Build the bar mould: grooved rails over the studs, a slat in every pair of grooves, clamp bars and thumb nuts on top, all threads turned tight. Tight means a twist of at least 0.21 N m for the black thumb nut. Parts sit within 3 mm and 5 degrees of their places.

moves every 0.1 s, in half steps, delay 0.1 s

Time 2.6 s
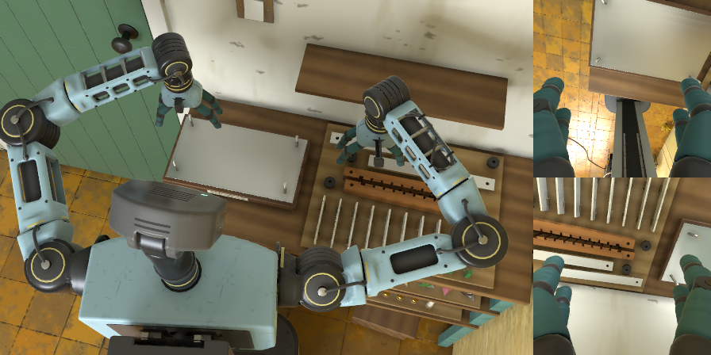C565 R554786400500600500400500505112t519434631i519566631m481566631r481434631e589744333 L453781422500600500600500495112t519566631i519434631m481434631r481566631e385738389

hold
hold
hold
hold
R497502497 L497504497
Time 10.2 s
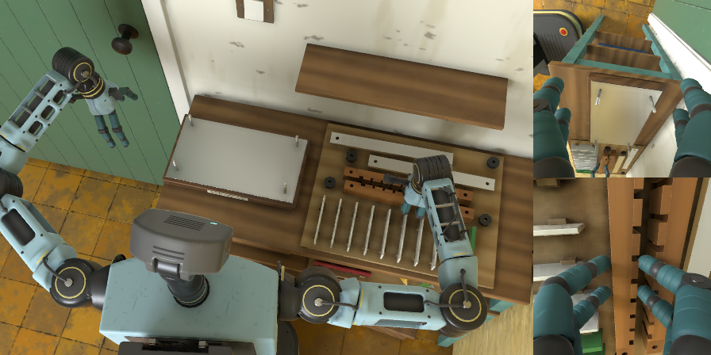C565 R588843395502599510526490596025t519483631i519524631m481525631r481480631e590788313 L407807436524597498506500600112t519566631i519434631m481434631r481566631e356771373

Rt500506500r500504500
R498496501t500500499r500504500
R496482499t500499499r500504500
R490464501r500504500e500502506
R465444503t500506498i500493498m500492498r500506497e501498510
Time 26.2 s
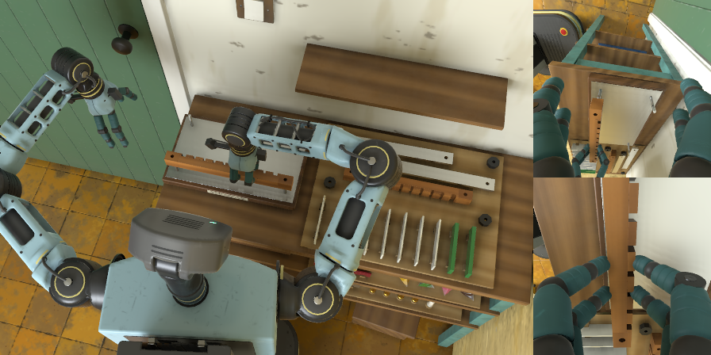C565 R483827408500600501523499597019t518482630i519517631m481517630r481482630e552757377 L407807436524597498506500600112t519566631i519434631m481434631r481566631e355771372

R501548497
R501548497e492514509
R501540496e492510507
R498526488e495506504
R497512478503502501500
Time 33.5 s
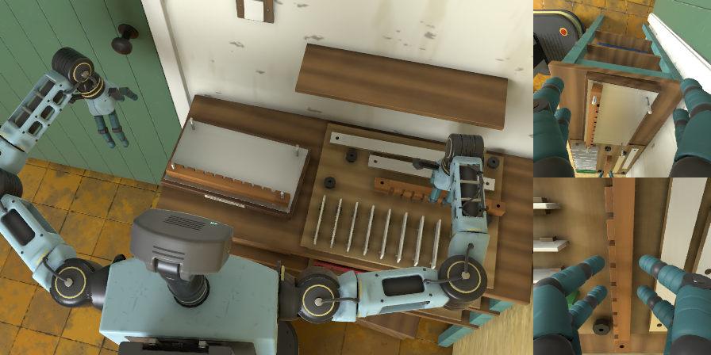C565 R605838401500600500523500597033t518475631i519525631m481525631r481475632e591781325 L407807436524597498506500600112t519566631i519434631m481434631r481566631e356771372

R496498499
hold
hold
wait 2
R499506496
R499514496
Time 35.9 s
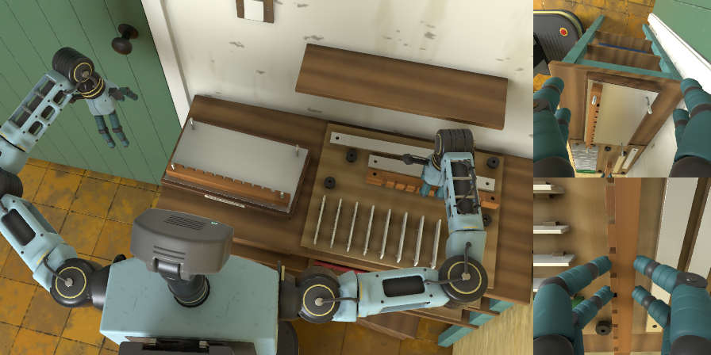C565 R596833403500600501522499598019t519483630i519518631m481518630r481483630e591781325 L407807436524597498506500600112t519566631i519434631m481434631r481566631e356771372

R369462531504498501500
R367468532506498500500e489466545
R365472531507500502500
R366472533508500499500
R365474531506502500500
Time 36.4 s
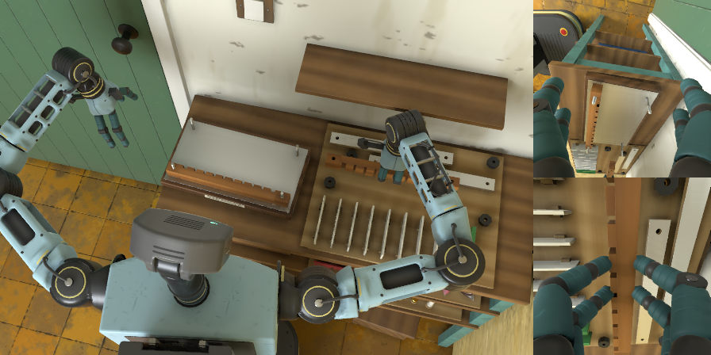C565 R569825410502600505521495598019t519483630i519518631m481518630r481483630e589775333 L407807436524597498506500600112t519566631i519434631m481434631r481566631e356771372

R366476533508502499500
R365478531508502499500e461452575
R366478533508502499500
R366480533508502499500
R365480537506502500500
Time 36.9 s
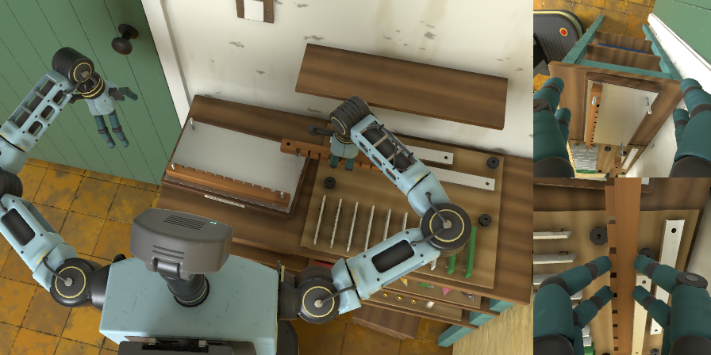C565 R541820417504599510523489597019t519483630i519518631m481518630r481483630e583766349 L407807436524597498506500600112t519566631i519434631m481434631r481566631e356771372

R365480537504502501500
R366482541502504499500e410464588
R369482542500504500500e401468584
R370484546497504503500e392478581
R371486550493504504500e383490575
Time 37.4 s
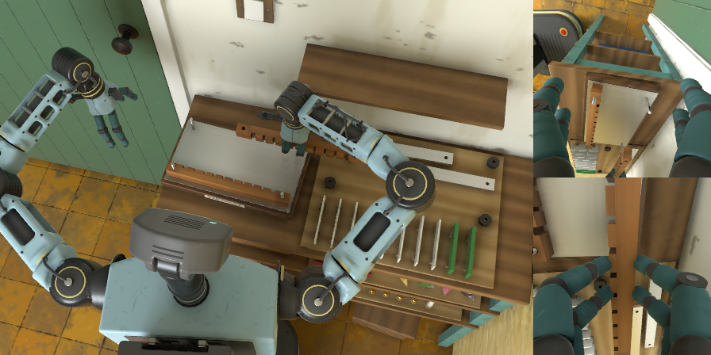C565 R510816427505599512525487596019t519483630i519518631m481518630r481483630e561757371 L407807436524597498506500600112t519566631i519434631m481434631r481566631e356771372

R372490554490504507500e376504571
R377498554488504508500e371516564
R394512549488502508500e382528552
R416528539489502506500e399534539
R447538525
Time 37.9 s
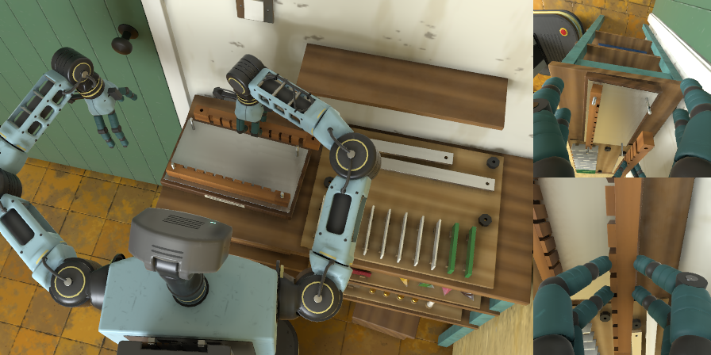C565 R486815437502600503528497596019t519483630i519518631m481518630r481483630e540758382 L407807436524597498506500600112t519566631i519434631m481434631r481566631e355771372

R471540514499500503500
R489528504
R498514501
R501502497501500502500
hold
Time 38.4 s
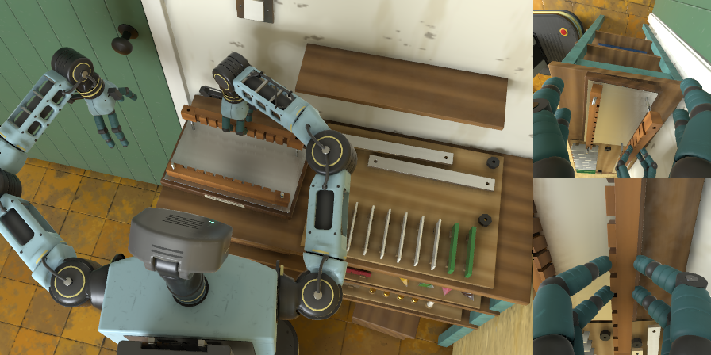C565 R478822441501600500528500596019t519483630i519518631m481518630r481483630e531763385 L407807436524597498506500600112t519566631i519434631m481434631r481566631e355771372

hold
Rt500524488i500460473m500462475
hold
R503498497
R506498498
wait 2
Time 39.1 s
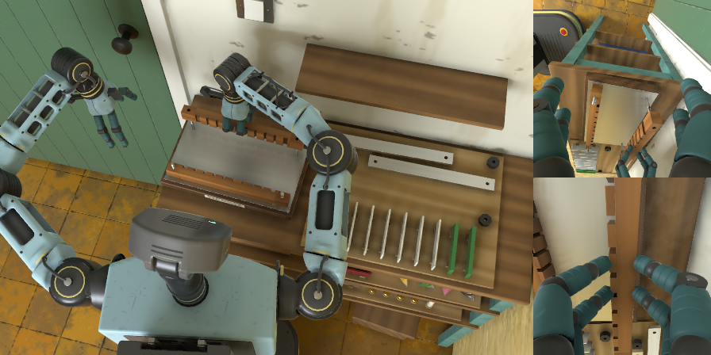C565 R479822441500600500529500596019t519483630i519518631m481518630r481483630e532763385 L407807436524597498506500600112t519566631i519434631m481434631r481566631e355771372

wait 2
R501500496502500499500
R502504493503498497500
R502508493505498496500
R503508495
R501510496
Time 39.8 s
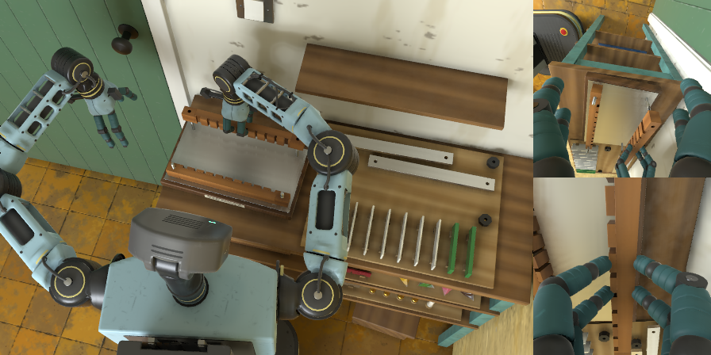C565 R479823441501600501528498596019t519483630i519518631m481518630r481483630e532763385 L407807436524597498506500600112t519566631i519434631m481434631r481566631e355771372

R501510497
R501508497
hold
hold
hold
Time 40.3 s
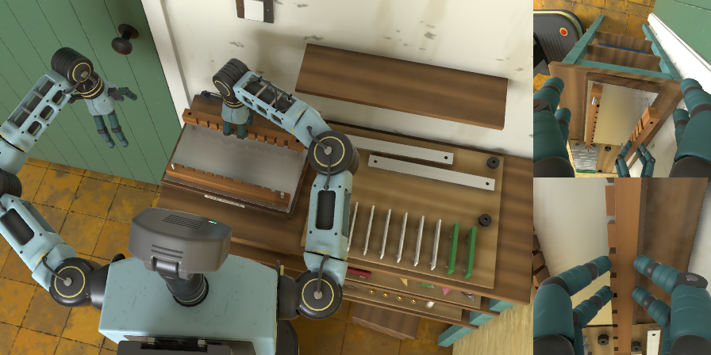C565 R479826441502600502528498596019t519483630i519518631m481518630r481483630e532764385 L407807436524597498506500600112t519566631i519434631m481434631r481566631e355771372

R501512497
R501526497
R503542497
R503548497
R503546497
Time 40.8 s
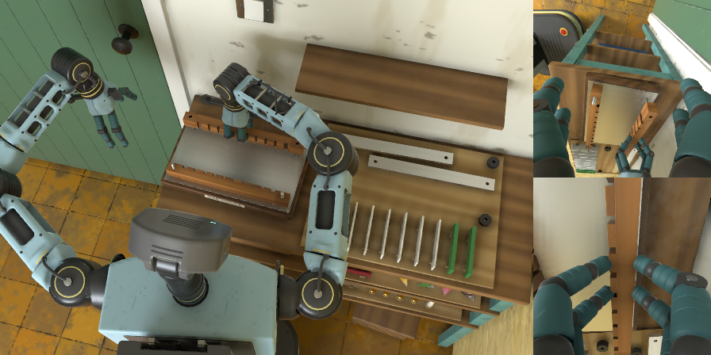C565 R479832441502600502528498596019t519483630i519518631m481518630r481483630e533767386 L407807436524597498506500600112t519566631i519434631m481434631r481566631e355771372

R501542497t500518492i500467482m500469483r500531482e495516504
R501526497t500506498i500488496m500489496r500512496
R501514497t500499500i500501500m500501500r500499500
Rt500497500i500503500m500503500r500497500
Rt500497500i500503500m500503500r500496500
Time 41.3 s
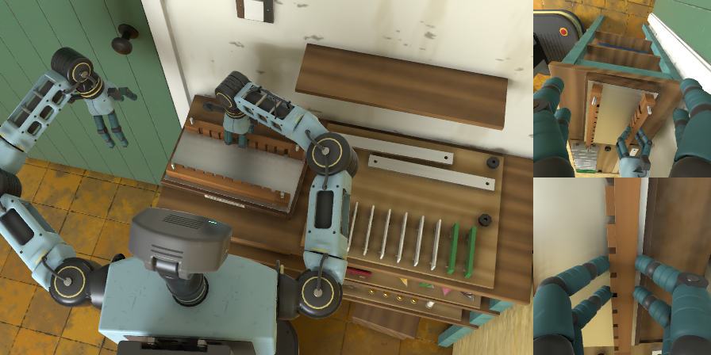C565 R479837441502600502528498596023t519481630i519520631m481520631r481481631e532769387 L407807436524597498506500600112t519566631i519434631m481434631r481566631e355771372

hold
R501496497
R501482497t500499500i500502500m500501500r500498500
R503466495t500502501i500495500m500496500r500504500
R513450489500496500500i500495500
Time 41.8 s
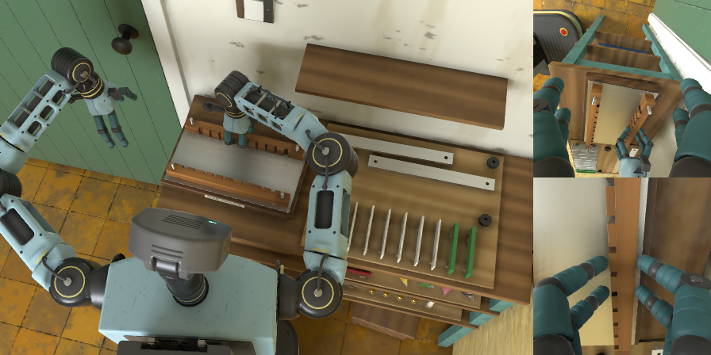C565 R479836441502600502528498596028t519479630i519523631m481522631r481478631e532769386 L407807436524597498506500600112t519566631i519434631m481434631r481566631e355771372

R527440481500492500500t500503501
R554444466502482499500t500502500i500496499m500497499r500503499
R580456449503474497500t500508497i500487495m500488496r500512496e588468466
R601472436503468497500t500503499i500495499m500496499r500504499e607472453
R614484430501464496500t500506498i500491497m500491497r500509497e615482440
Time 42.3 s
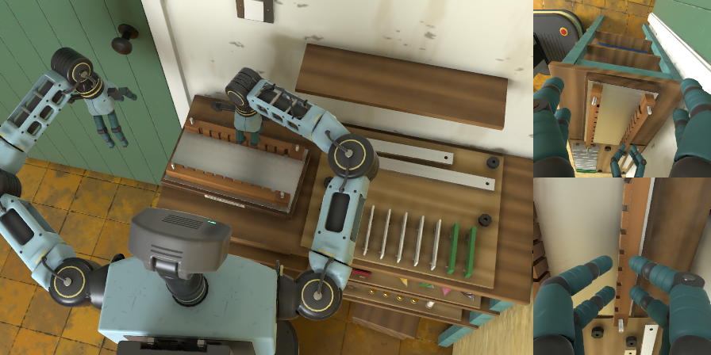C565 R488826435502600504517495598011t519485629i519512629m481513629r481487629e542763383 L407807436524597498506500600112t519566631i519434631m481434631r481566631e355771372

R619492426499462496500t500497502i500507503m500505503r500494503e613496434
R622498427499460496500e607506428
R620500428497460497500
R620502428497460497500r500497501
R620502428495460497500t500499500m500502500
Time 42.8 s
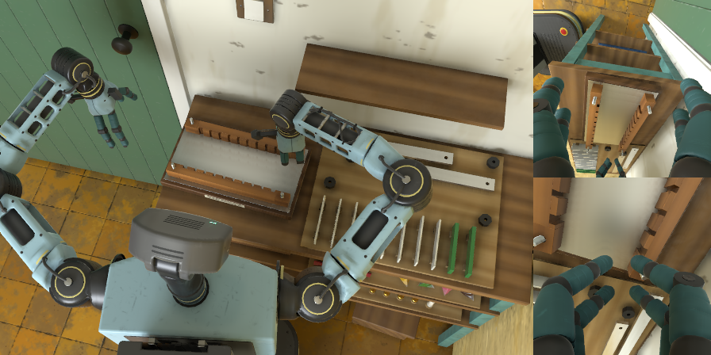C565 R514824420503600506488494599018t519483631i519517631m481516631r481483631e567761367 L407807436524597498506500600112t519566631i519434631m481434631r481566631e355771372

R622504429495462497500
R623504431495462497500
R623504431495462497500
R620504430495460497500
R620504430495460497500
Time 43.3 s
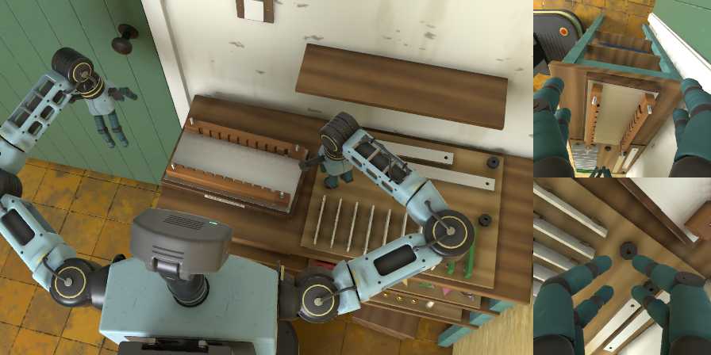C565 R542825404501600505457496590019t519482631i519518631m481518631r481483631e587773339 L407807436524597498506500600112t519566631i519434631m481434631r481566631e356771372

R620504430495460497500
R621504432495460497500
R621504432494460496500
R621506432494462496500e497558406
R620504430497462497500e490560415
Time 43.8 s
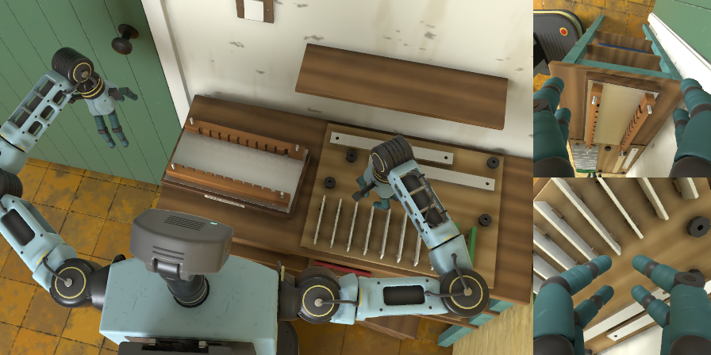C565 R566826391501600504435498576019t519482631i519518631m481518631r481483631e591783320 L407807436524597498506500600112t519566631i519434631m481434631r481566631e356771372

R620506430495462497500
R620506430495460497500
R621506432495460497500e485512440
R621508432497460499500e486492444
R620508430497460497500e487480447
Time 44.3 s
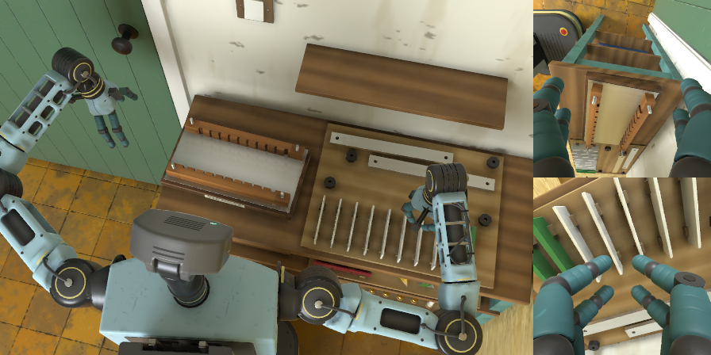C565 R594827375500600502414499551019t519482631i519518631m481518631r481483631e587792301 L407807436524597498506500600112t519566631i519434631m481434631r481566631e356771372

R620512430497462497500e490484461
R615518434497462497500e492492475
R601532442497468499500e492502482
R582542453497474497500
R551548469497484497500
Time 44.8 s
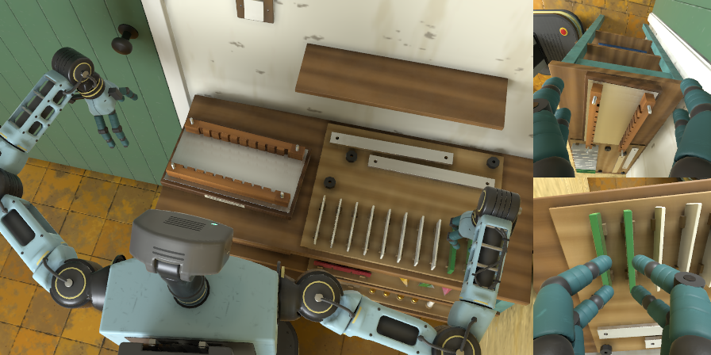C565 R616831363499600501404499529019t519482631i519518631m481518631r481483631e586791295 L407807436524597498506500600112t519566631i519434631m481434631r481566631e356771373

R527544481499490496500
R510530493
hold
hold
hold
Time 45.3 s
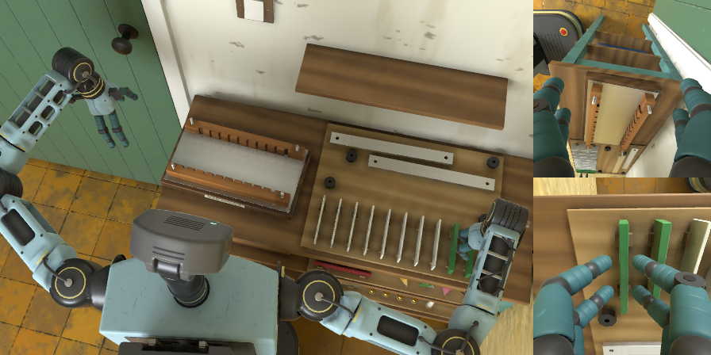C565 R621839360500600500403500523019t519482631i519518631m481518631r481483631e585791293 L407807436524597498506500600112t519566631i519434631m481434631r481566631e356771373

hold
hold
hold
R496498499
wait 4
R497508497
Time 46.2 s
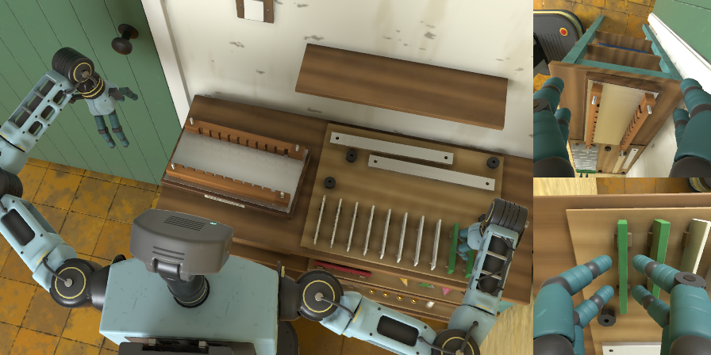C565 R621839361501600500403501523019t519482631i519518631m481518631r481483631e585791293 L407807436524597498506500600112t519566631i519434631m481434631r481566631e356771373

R497516497
R497522497
R497522497t500505500i500494500m500495500r500506500
R497516497
R497510499t500505500i500494500m500495500r500506500
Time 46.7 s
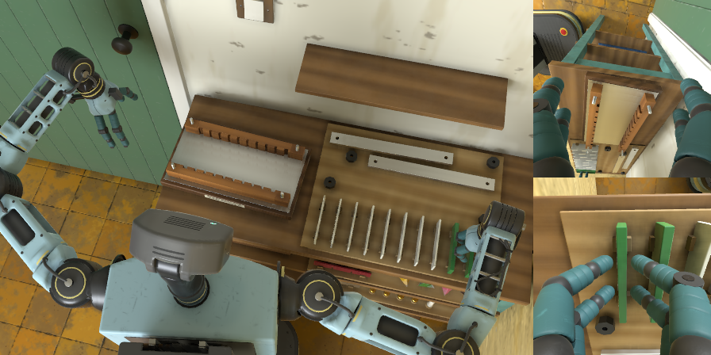C565 R621842360501600500403501523014t519485631i519515632m481516631r481485632e585791293 L407807436524597498506500600112t519566631i519434631m481434631r481566631e356771373

Rt500505500i500494500m500495500r500506500
Rt500505500i500494500m500495500r500506500
Rt500501500i500497499m500499500r500503499
R499496498t500505497i500490495m500492496r500509495
R499484498t500510495i500483491m500485492r500517491
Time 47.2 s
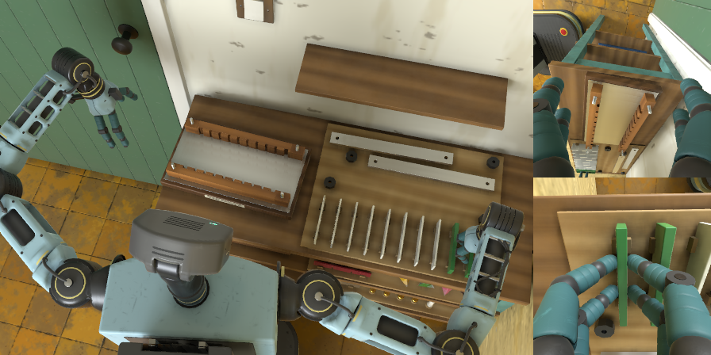C565 R621843360501600500403501524006t519489631i519511632m481512631r481489632e585791292 L407807436524597498506500600112t519566631i519434631m481434631r481566631e356771373

R497466499t500513494i500479489m500480490r500521489
R492444501m500481491r500520490e502502506
R481432506m500482491
R455432517
R425442528r500519490e507480510
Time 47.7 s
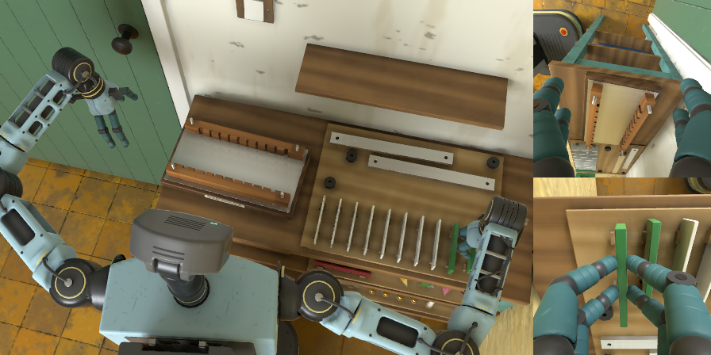C565 R619834361501600500403501523004t519489631i519510631m481511631r481490631e585791293 L407807436524597498506500600112t519566631i519434631m481434631r481566631e356771372

R397456539
R380468545499500503500
R371478550499502503500
R369484550
R367488551
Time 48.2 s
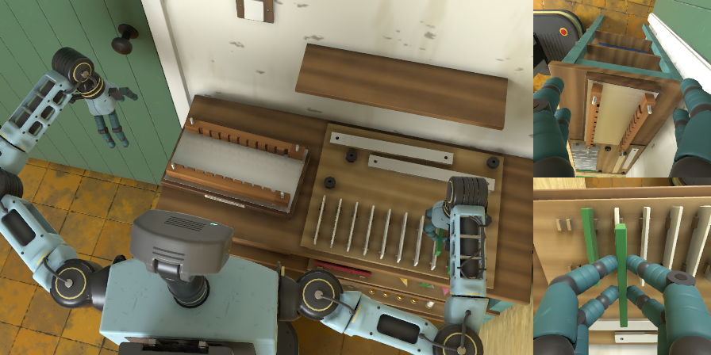C565 R596826370501600500403501524004t519490631i519510631m481511631r481490631e586788295 L407807436524597498506500600112t519566631i519434631m481434631r481566631e356771373

R367490551
R367490549
R367492549
R367492549501502504500
R367492551
